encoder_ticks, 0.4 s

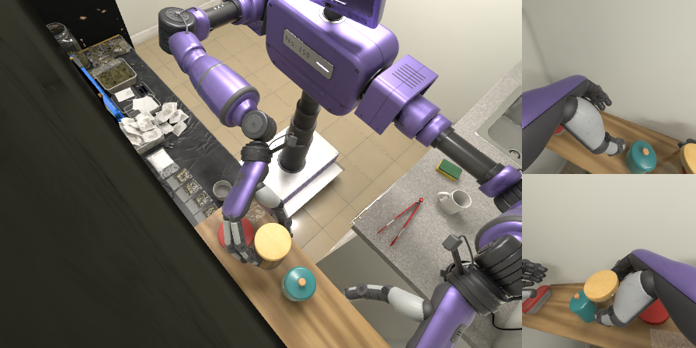R joints 108 -6 -92 85 -132 51 -45, 734 442 484, 5 82 -57, 100 -6 0, 92, tips 26 22 218, 36 139 219, 7 141 219, -22 134 213, -48 137 191. L joints 5 92 29 102 89 -67 65, 733 713 568, 40 -51 -76, -79 -61 0, 112, tips 26 -13 218, 37 -151 220, 7 -151 219, -22 -152 213, -49 -156 191. Torso joints 435. Camera 911 526 1290, -34 -30 -89, -75 66 6
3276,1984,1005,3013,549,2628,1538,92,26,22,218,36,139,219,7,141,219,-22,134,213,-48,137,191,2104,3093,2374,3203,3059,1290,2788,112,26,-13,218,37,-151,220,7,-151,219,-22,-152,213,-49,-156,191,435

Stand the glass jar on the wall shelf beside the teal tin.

3267,1980,999,3013,533,2631,1550,77,28,51,214,36,122,218,7,129,217,-22,130,213,-48,136,191,2103,3093,2373,3203,3059,1290,2788,112,26,-12,218,37,-151,220,7,-151,219,-22,-152,213,-48,-155,191,435
